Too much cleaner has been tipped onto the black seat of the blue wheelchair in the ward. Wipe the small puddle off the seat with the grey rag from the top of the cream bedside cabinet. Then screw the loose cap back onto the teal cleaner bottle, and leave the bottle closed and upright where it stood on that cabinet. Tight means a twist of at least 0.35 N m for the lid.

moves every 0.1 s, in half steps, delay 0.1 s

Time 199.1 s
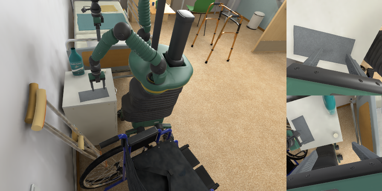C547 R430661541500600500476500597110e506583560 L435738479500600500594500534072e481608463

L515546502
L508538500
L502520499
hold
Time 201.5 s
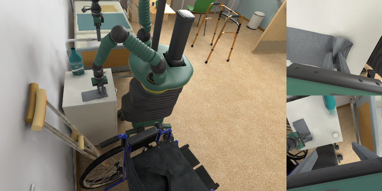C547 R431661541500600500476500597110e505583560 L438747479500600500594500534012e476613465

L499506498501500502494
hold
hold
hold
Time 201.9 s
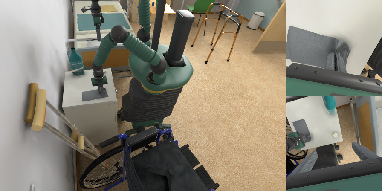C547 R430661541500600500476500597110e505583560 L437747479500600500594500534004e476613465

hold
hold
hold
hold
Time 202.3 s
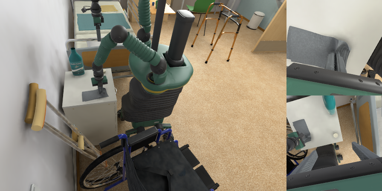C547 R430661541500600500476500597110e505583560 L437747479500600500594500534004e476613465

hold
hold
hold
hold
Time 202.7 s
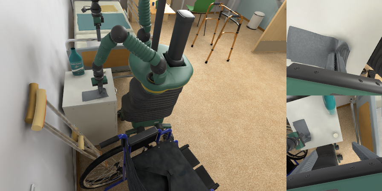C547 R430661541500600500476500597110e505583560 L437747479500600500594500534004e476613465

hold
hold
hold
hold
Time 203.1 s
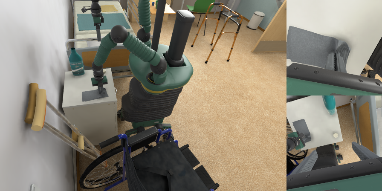C547 R430661541500600500476500597110e505583560 L437747479500600500594500534004e476613465

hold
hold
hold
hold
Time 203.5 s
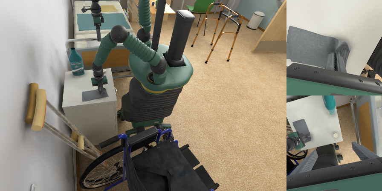C547 R430661541500600500476500597110e505583560 L437747479500600500594500534004e476613465

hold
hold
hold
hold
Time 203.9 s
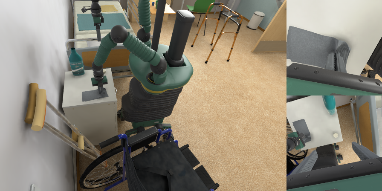C547 R430661541500600500476500597110e505583560 L437747479500600500594500534004e476613465

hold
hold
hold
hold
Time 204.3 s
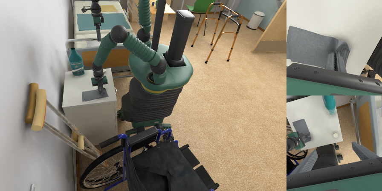C547 R430661541500600500476500597110e505583560 L437747479500600500594500534004e476613465

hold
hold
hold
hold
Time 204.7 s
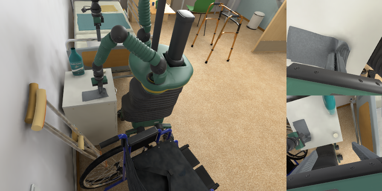C547 R430661541500600500476500597110e505583560 L437747479500600500594500534004e476613465

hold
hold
L502474499
L502438499
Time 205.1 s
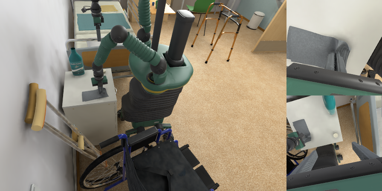C547 R430661541500600500476500597110e505583560 L437747479500600500594500534003e476613465

L500406500
L504390499
L503384497
L506384492
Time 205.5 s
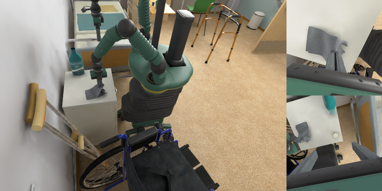C547 R430661541500600500476500597110e506583560 L437728479499600500594501534003e486602463

L513392473499496498500
L524400454499492498500
L535416434499486498500
L543430419498482499500
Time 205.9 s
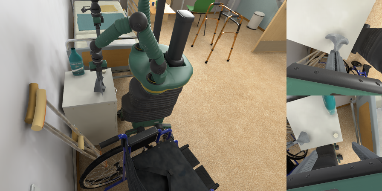C547 R430661541500600500476500597110e506583560 L440706472499600500592501538003e501592461

L545440410498480501500
L546444408498480501500
L546446408498480499500
L547446410498480499500
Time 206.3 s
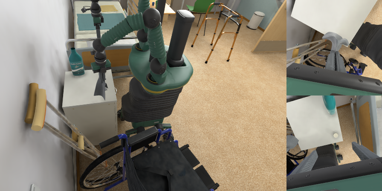C547 R430661540500600500476500597110e505583560 L450694453499600498586502551003e516586460

L549446409498482499500
L549446409498482499500
L551444410498480499500
L554444412496480501500
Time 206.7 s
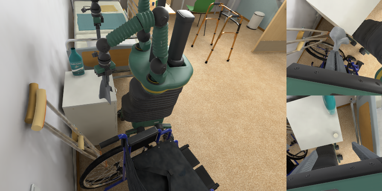C547 R430661540500600500476500597110e505583560 L459683434499600497578503562003e526584462

L557446415496480501500
L560446418498480499500
L562444420498482499500
L565446421498482499500
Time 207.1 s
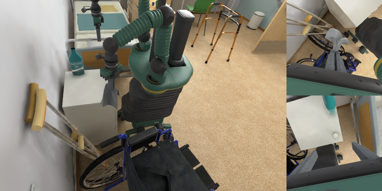C547 R430661540500600500476500597110e505583560 L473670414499600495567504574003e534583464

L567446422496480499500
L569448422496480499500
L574454423498480501500
L576462424498480501500
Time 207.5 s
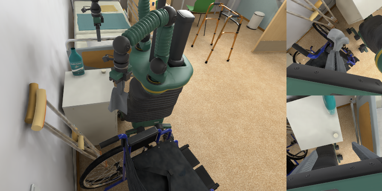C547 R430661540500600500476500597110e505583560 L485660399499600494557506582003e535583464

L581470427496482499500
L586480430496482499500
L590488430498480499500
L593494432498480499500
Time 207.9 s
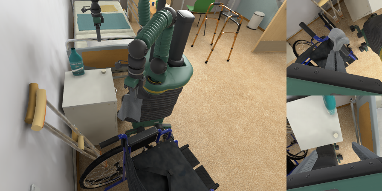C547 R430661540500600500476500597110e505583560 L505655382500600492544507590003e535583459

L593498434496480501500
L592504436496480501500
L593516440496480499500
L590532445496480499500
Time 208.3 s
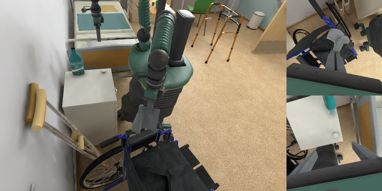C547 R430661540500600500476500597110e505583560 L522656369500600491532508595003e534584454

L585552455496480499500
L579568465496480501500
L571580473496480501500
L565586479496480499500
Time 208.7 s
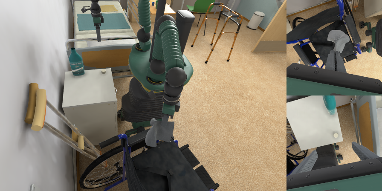C547 R430661540500600500476500597110e505583560 L541671359501599489516510598003e533587442

L563590480496480499500
L562590482498480501500
L562592482498480501500
L561592480496482499500
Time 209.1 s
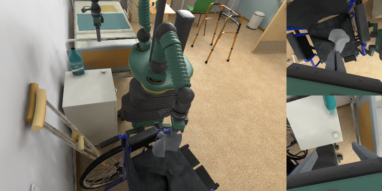C547 R430661540500600500476500597110e505583560 L555691354503599489501511599003e533591431

L562592482496482499500
L560590483496480501500
L560590483496480501500
L561590480496482501500
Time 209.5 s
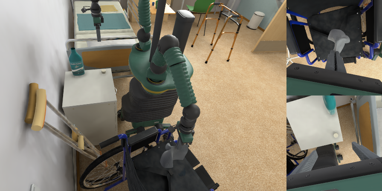C547 R430661540500600500476500597110e505583560 L567708350504599488489513599003e536597421

L561590480496482499500
L560592483496480499500
L559592481496480501500
L559590481496482501500
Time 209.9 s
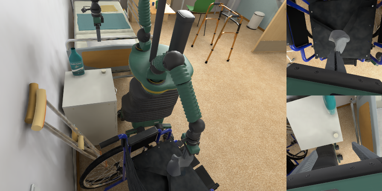C547 R430661540500600500476500597110e505583560 L582730345506599487473514595003e545613405

L559590481496482501500
L559590481496480501500
L558592479494480502500
L557588480494482500500
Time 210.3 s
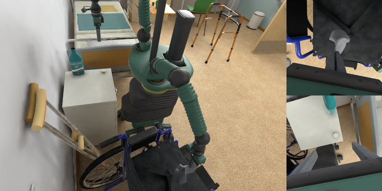C547 R430661540500600500476500597110e505583560 L595750341507599486460515591003e555630397

L549576482496484499500
L535558486496488501500
L517530493498492501500
L504508499
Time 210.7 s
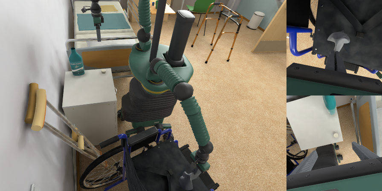C547 R431661540500600500476500597110e505583560 L603763338508599486453516587003e560642394

hold
hold
hold
hold
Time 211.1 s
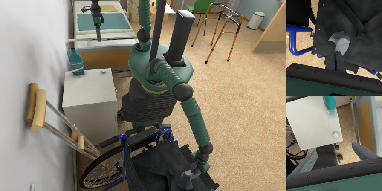C547 R430661540500600500476500597110e505583560 L603763338508599486452517586003e561644394

L499496502
L497496503
hold
hold
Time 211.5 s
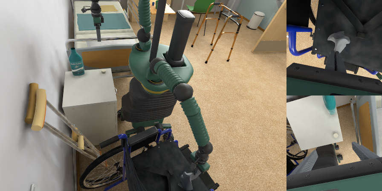C547 R431661540500600500476500597110e505583560 L603763338508599486452517586003e561643394

hold
hold
hold
hold
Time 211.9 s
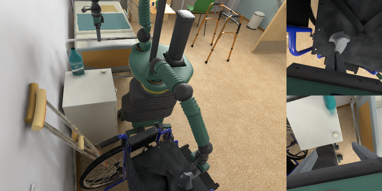C547 R431661540500600500476500597110e505583560 L603763338508599486452517586003e561643394

hold
hold
hold
hold
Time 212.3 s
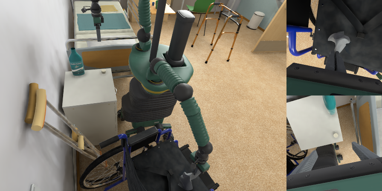C547 R431661540500600500476500597110e505583560 L603763338508599486452517586003e561643394

hold
hold
hold
hold
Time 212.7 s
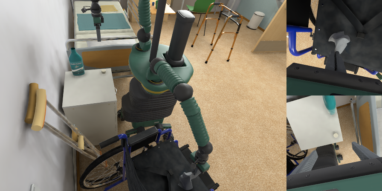C547 R431661540500600500476500597110e505583560 L603763338508599486452517586003e561643394

hold
hold
hold
L501516518498500501500
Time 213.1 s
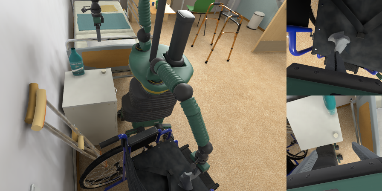C547 R431661540500600500476500597110e505583560 L603763338508599486452517586003e561643394

L500534535
L488534551
L473526560
L468524561
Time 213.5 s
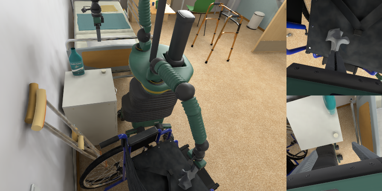C547 R431661540500600500476500597110e505583560 L600770348508598485452517586003e563641395

L468526557
L475530549
L477534544500500500500
L479536543
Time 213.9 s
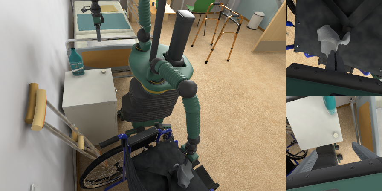C547 R430661540500600500476500597110e505583560 L595776357508598485452518586003e566640396

L478536540
L478538540
L478540540
L479538537
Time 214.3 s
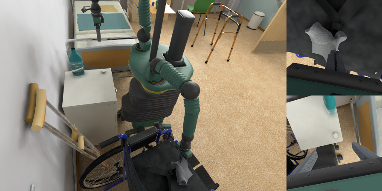C547 R431661540500600500476500597110e505583560 L589786366508598485452518586003e572645398

L481536535
L485534529
L488530524
L489526520
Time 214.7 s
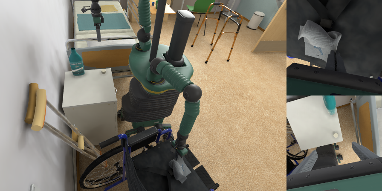C547 R431661540500600500476500597110e505583560 L586794373508598485452518586003e576651399

L490524517
L490516517e517520508
L492502517
L498484509
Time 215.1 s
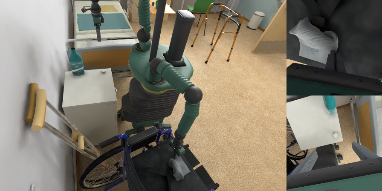C547 R430661540500600500476500597110e505583560 L584798375508598485452518586004e578654400

L503468497
L507454488
L508442485
L510424485
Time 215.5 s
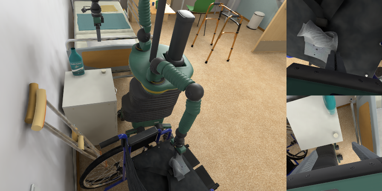C547 R431661540500600500476500597110e505583560 L585789374508598484452518586003e577645401

L507410490
L503404497507500504500
L496406509517500510500
L488416522525500514500
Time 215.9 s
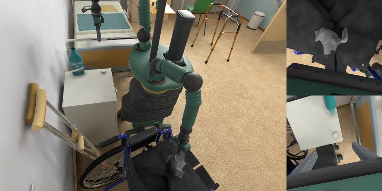C547 R431661540500600500476500597110e505583560 L586770373505599490452512587003e567629401

L479430535530500516500
L476458546530500516500e446492486
L476482548527500513500e467506487
L482496532e487510491
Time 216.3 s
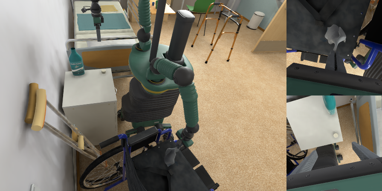C547 R430661540500600500476500597110e505583560 L581761382495599509452489587003e556624400

L494498514505500503500e497506497
hold
hold
hold
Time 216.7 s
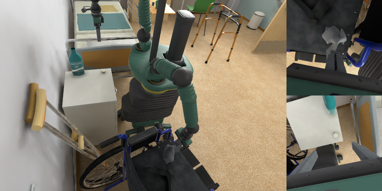C547 R430661540500600500476500597110e505583560 L580761383493599511452487587003e555625399

hold
hold
hold
hold
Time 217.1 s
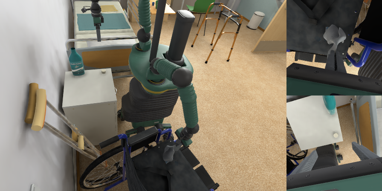C547 R430661540500600500476500597110e505583560 L580761383493599511452487587003e555625399

hold
hold
hold
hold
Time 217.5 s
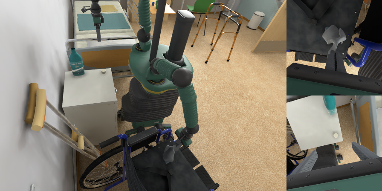C547 R430661540500600500476500597110e505583560 L580761383493599511452487587003e555625399

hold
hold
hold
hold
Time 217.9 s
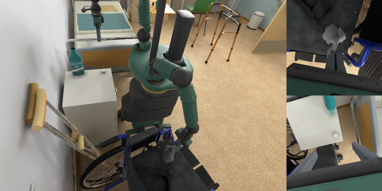C547 R430661540500600500476500597110e505583560 L580761383493599511452487587003e555625399

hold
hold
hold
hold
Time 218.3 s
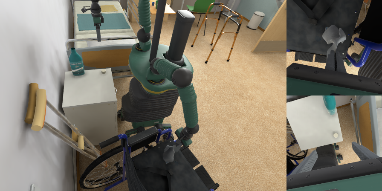C547 R430661540500600500476500597110e505583560 L580761383493599511452487587003e555625399

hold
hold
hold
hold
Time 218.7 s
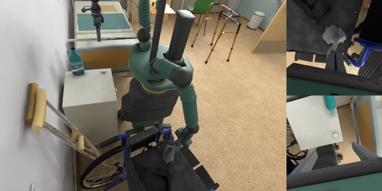C547 R430661540500600500476500597110e505583560 L580761383493599511452487587003e555625399

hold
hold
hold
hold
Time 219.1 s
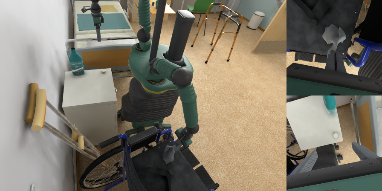C547 R430661540500600500476500597110e505583560 L580761383493599511452487587003e555625399

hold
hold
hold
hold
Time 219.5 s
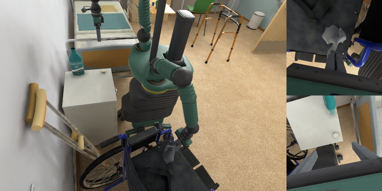C547 R430661540500600500476500597110e505583560 L580761383493599511452487587003e555625399

L499500502
L492522502502500501500
L489542499
L504540476
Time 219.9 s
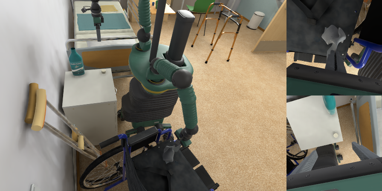C547 R430661540500600500476500597110e505583560 L579764383493599513452485586003e555627398

L524526452
L533520443
L535520442
L531522447
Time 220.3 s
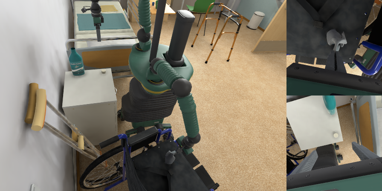C547 R430661540500600500476500597110e505583560 L584771373493599513452485586003e557637395

L527528455
L522532462498500499500
L521534465495500497500
L521536465493500496500
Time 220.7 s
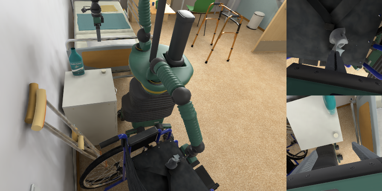C547 R431661540500600500476500597110e505583560 L589778364493599513452485586003e560649392

L521540465490500495500
L521540465488500493500
L519540465488500493500
L518538468488500493500
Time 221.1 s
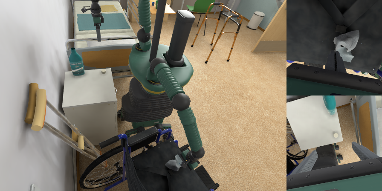C547 R431661540500600500476500597110e505583560 L594787356497600507451493587003e562660392

L516536470486500494500
L514532475486500494500
L513530482485500492500
L510526485485500492500
